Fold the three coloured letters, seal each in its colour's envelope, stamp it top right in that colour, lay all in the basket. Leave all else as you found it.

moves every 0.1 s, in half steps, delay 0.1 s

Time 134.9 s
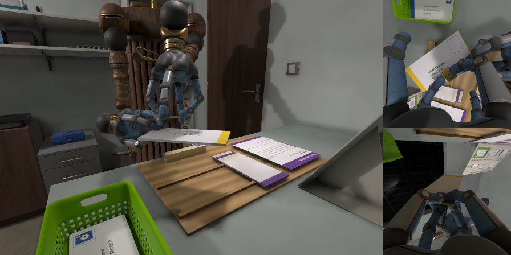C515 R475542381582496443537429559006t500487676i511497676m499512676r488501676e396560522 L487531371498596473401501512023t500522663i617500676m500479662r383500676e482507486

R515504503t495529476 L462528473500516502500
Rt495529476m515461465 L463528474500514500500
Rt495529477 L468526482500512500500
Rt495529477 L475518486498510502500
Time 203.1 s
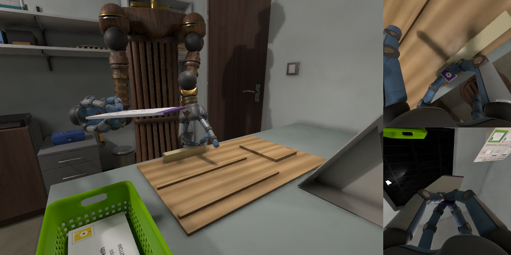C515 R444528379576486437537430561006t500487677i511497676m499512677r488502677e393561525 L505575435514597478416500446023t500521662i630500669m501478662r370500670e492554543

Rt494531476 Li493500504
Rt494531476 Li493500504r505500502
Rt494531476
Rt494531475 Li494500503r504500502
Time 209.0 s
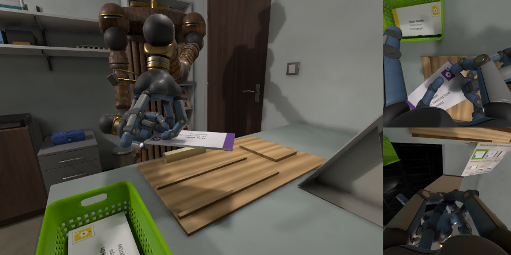C515 R478544381583497444537428559006t500487677i511497676m499512677r488502677e396560521 L476543363494597478404500527031t500525662i631500669m501475662r369500669e484498481

Rt493531475 L507484505493500497500t500502501
Rt493531475 L514484508494500489500t500500501i503500498m499500501r496500498
Rt493531475 L514488508496500489500t500499500i509500494m499501500r491500494
Rt493531475 Li511500492m499502500r489500492
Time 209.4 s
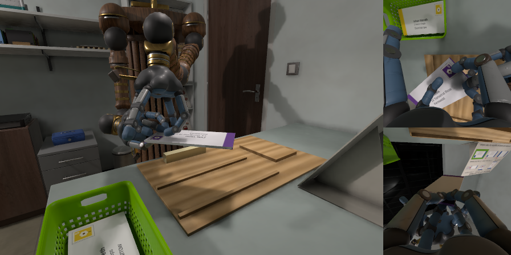C515 R478543381583496444537429559006t500487677i511497676m499512677r488502677e396560521 L478540364498596473404506527035t500527663i632500668m500473663r367500667e483501483

Rt493531475 L504498501500500498500i510500492r491500493
Rt493531475 L502498502i507500494r493500494
Rt493531475
Rt493531475 Li503500498
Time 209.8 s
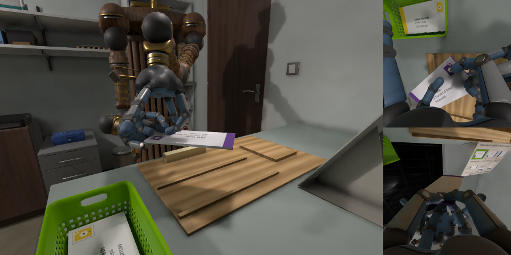C515 R478543380583496444537429559006t500487677i511497676m499512677r488502677e396560521 L478540363500596473404507527032t500526663i644500659m500474663r356500659e483501483

Rt493531475
Rt493531475m510458463 Lr499500499
Rt493531475 L501496504
Rt493531475
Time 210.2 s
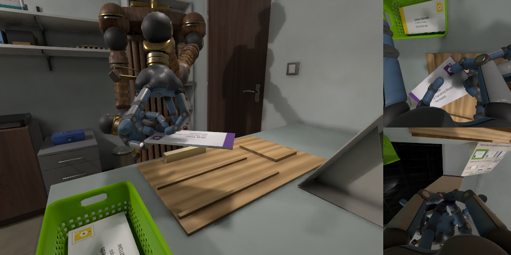C515 R478543381583496444537429559006t500487677i511497676m499512677r488502677e396560521 L478540363500596473404507527032t500526663i646500658m500474663r354500658e483501483

Rt493531475
Rt493531475
Rt493531475 L503498504
Rt493531475 L511502502497500493500
Rt493531475 L519504503495500487500
Rt493531475 L515508503
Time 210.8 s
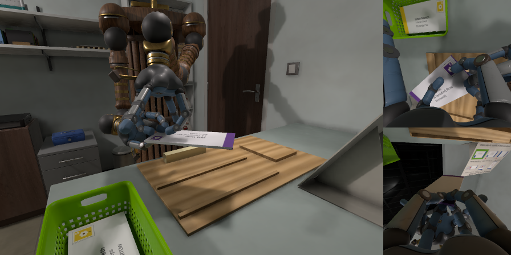C515 R478543381583496444537429559006t500487677i511497676m499512677r488502677e396560521 L479540363502596472404510527032t500526663i646500658m500474663r354500657e483502483

Rt493531475 L507510503
Rt493531475 L502510502500500498500
Rt493531475 L502508502
Rt493532475
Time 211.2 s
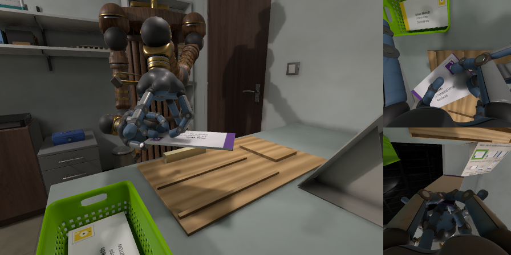C515 R478544381583497444537428559006t500487677i511497676m499512677r488501677e396560521 L481542363506596471405514527032t500525662i646500658m500474663r354500657e484503484

Rt493532475 L501500504
Rt493532475 L499486504
Rt493532475 L501466504t500501502
Rt493531475 L515438503498500502500
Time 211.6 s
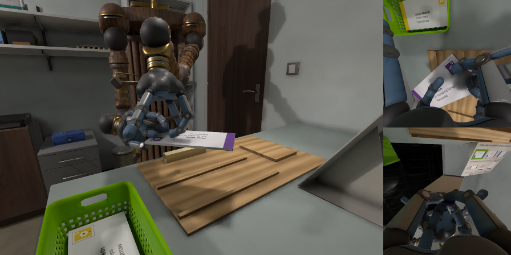C515 R478543380583496444537428559006t500487677i511497676m499512677r488501677e396560521 L481542363506596471405514527031t500525662i646500658m500474663r354500657e483503484

Rt493531475 L535416504497500507500t500500501
Rt493531475 L556416506490500514500t500500499
Rt493531475 L565426510486500521500
Rt493531475 L563442512488502521500
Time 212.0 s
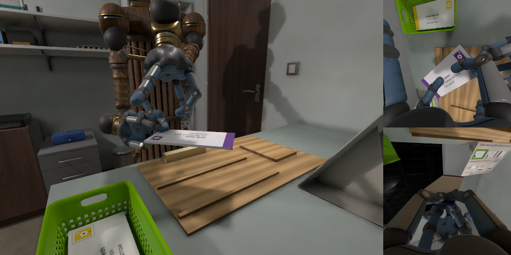C515 R478543380583496444537429559006t500487677i511497676m499512677r488501677e396560521 L487526363501595468404510526032t500526664i646500658m500474663r354500657e486501482

Rt493531475 L549454509491502516500
Rt493531475 L525476505496500509500
Rt493531475
Rt493531475
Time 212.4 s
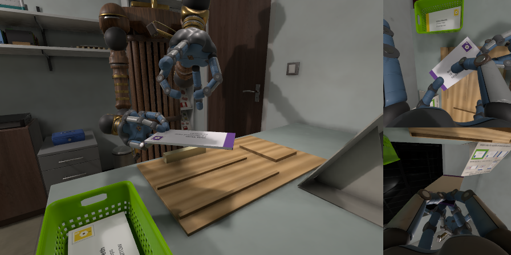C515 R478543381583496444537429559006t500487677i511497676m499512677r488501677e396560521 L498516364489591461404500527032t500526663i646500658m500474663r354500657e491503482

Rt493531475 L501498504
Rt493531475m511458462
Rt493531475
Rt493531475 L503498504
